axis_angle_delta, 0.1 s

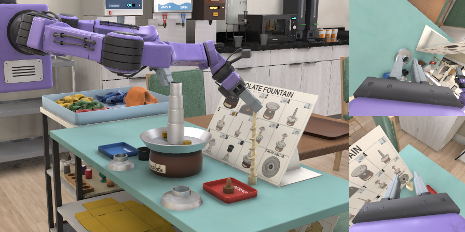R 626 -492 245, 57 -43 -70, -59 -80 1, 37. L 684 111 229, 9 -53 -84, 15 -83 54, 26. Base. Camera -310 -1543 537, 51 83 -23, 85 -53 0

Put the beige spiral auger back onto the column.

right position: 0.0 0.1 -1.9; rotation: 0.81 -0.47 -0.35 0.6
left position: 0.0 0.0 0.0
base: 0.0 0.0 0.0
